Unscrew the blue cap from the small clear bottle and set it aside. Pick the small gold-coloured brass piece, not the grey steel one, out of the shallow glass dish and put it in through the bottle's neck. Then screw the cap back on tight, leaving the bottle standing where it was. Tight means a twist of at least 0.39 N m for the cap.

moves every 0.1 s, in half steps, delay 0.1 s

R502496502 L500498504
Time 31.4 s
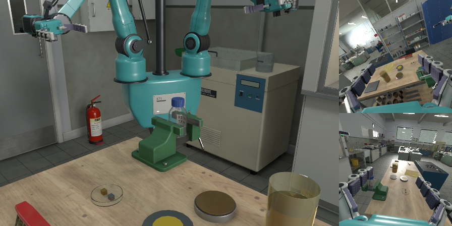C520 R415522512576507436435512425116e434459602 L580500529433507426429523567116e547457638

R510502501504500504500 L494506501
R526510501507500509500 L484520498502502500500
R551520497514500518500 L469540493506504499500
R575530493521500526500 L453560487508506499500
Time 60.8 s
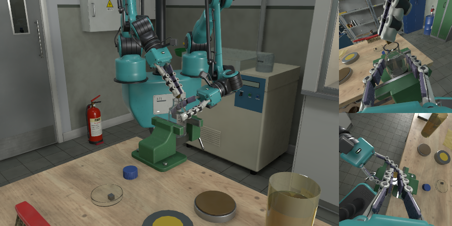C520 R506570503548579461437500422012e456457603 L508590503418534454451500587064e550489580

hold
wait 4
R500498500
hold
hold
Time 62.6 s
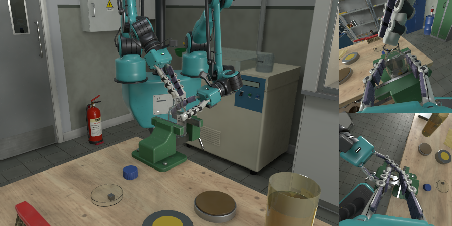C520 R505570503548579462437500422025e455457604 L508590503418534454451500587064e550489580

R475466471492474521500
R457474447493468527500
R441484426495464530500
R432492413497464532539
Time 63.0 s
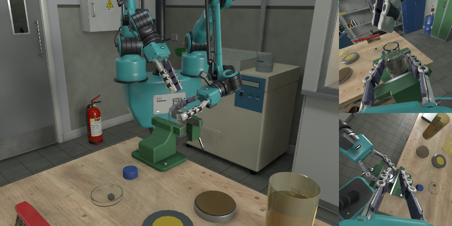C520 R501565498543583465450490414025e455457603 L508590503418534454451500587064e550489580

R427498408499464532500
R425500408499462532500
R427504410501462532500
R429508410501462530500
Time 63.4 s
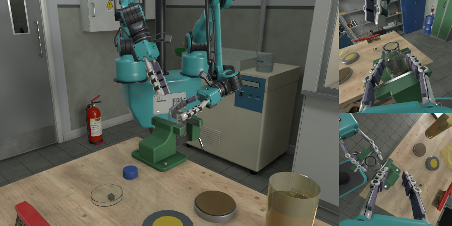C520 R491564484536589472469483407055e456459593 L508590503418534454451500587064e550489580

R430522413501462530500
R434538417503460528500
R439558428503460528500
R448576438505458527500
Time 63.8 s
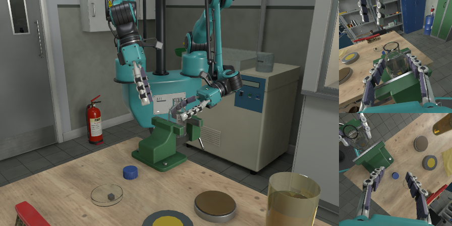C520 R478569468525595481496481402064e455466574 L508590503418534454451500587064e550489580

R459592452505458527500
R469602465507458527500
R477606474510458525500
R482608480510458525500
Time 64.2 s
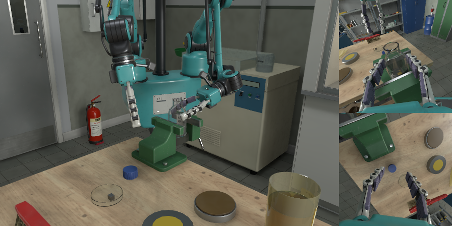C520 R472584460514598489522486403064e457477559 L508590503418534454451500587064e550489580

R485606484510458521500
R487602487510458519500
R489582491508460517500
R493558493507464513500
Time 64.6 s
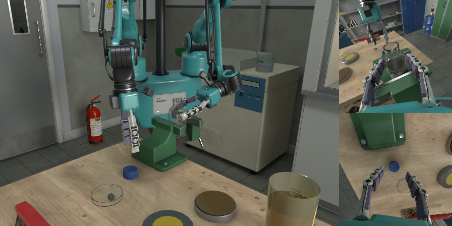C520 R469600457505600496543494410064e458485550 L508590503418534454451500587064e550489580

R496532498
R498512500502488504500
hold
R502496502500498500500
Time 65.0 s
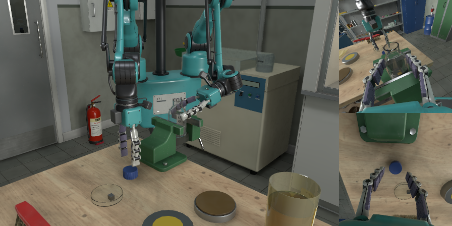C520 R468608455500600500557500418064e459492545 L508590503418534454451500587064e550489580

R502496502
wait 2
R500510504
R502524504
R502540504
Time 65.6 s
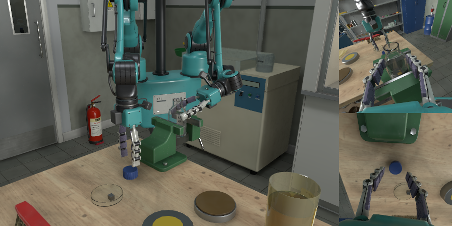C520 R468609456500600500557500418064e459492544 L508590503418534454451500587064e550489580

R502546502
R502544502
R500534502
R500520502
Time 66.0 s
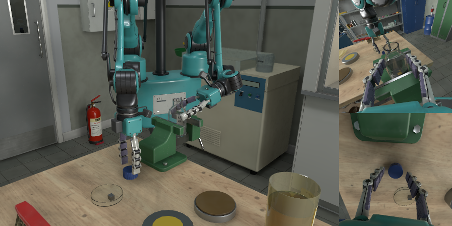C520 R468617456500600500557500418064e460497541 L508590503418534454451500587064e550489580

R500508502500500500460
R502500502500500500460
R502496502500502500460
R502496502500502500460
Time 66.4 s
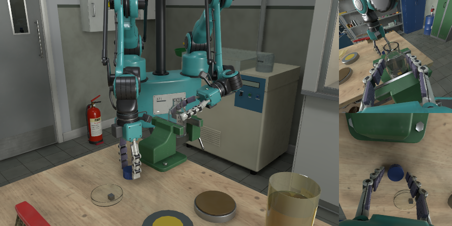C520 R468619456500600500557500418061e460498540 L508590503418534454451500587064e550489580

R502496502500500500460
R502496502500500500490
R500496502500500500490
R500496502500500500490
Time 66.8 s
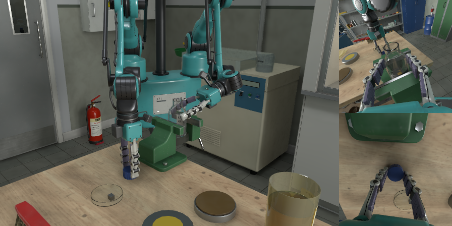C520 R468619456500600500557500418043e460498540 L508590503418534454451500587064e550489580

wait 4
R502484502500488500500
R502472502500476500500
R502458504500464500500
R503446506500456500500
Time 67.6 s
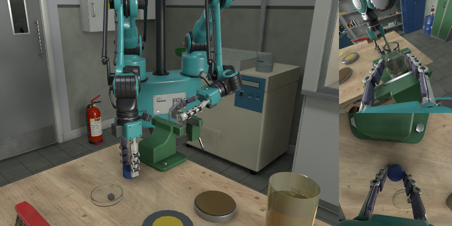C520 R468617455500600500563500422043e460496541 L508590503418534454451500587064e550489580

R507422511500452502500
R514398518500448502500
R520378524498448500500
R523370528498448500500
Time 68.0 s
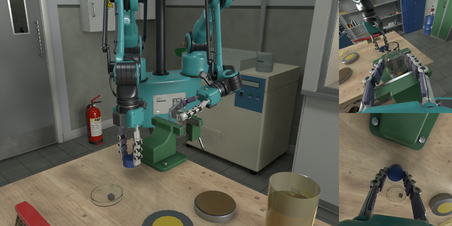C520 R469607456500600500579500439043e460491545 L508590503418534454451500587064e550489580

R525370533500448500500
R528372537500448500500
R536378546500448500500
R547386557500448500500
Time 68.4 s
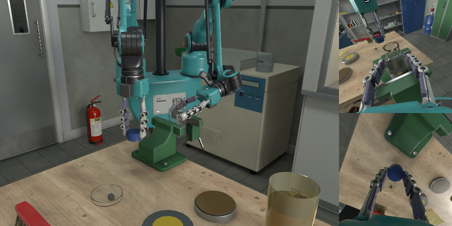C520 R473587461500600500593500465043e460479556 L508590503418534454451500587064e550489580

R559404572500448500500
R570424585500448500500
R579448596500448500500
R584466601500448500500
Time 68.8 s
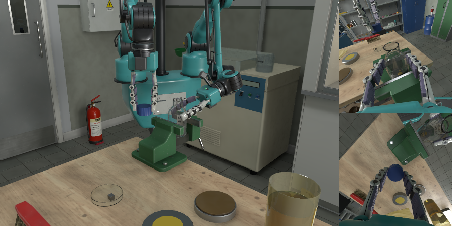C520 R482569473500600499600500497043e462468572 L508590503418534454451500587064e550489580

R586482605502448500500
R586492605502450500500
R584498605502450500500
R579502598502450498500
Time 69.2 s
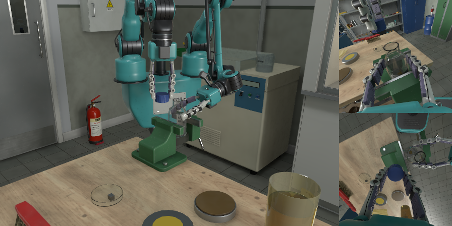C520 R496567490499600499597501525043e464463584 L508590503418534454451500587064e550489580

R561512576502452498500
R541520552500460498500
R521518526500474500500
R509510513500486500500
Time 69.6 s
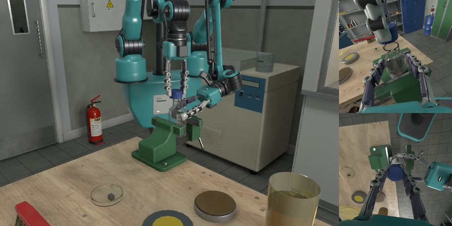C520 R506569501500600500587500549043e466461588 L508590503418534454451500587064e550489580

R502502504
hold
hold
hold
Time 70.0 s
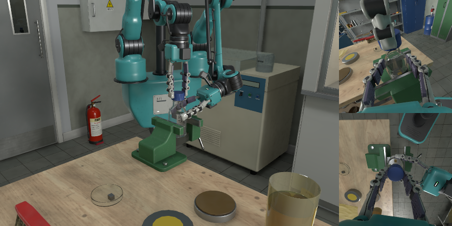C520 R507570502500600500585500553043e466461588 L508590503418534454451500587064e550489580

R500498502500484500500
R500500500500464500500
R500502500500426500500
R500502500500392500500
R500502502500368500500
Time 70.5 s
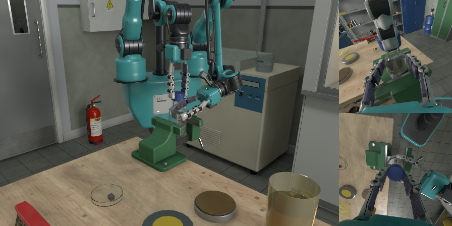C520 R507570502500600500575500566043e466462587 L508590503418534454451500587064e550489580

R500502502500358500500
R500504502500356500500
R500504502500354500500
R500502502500354500500
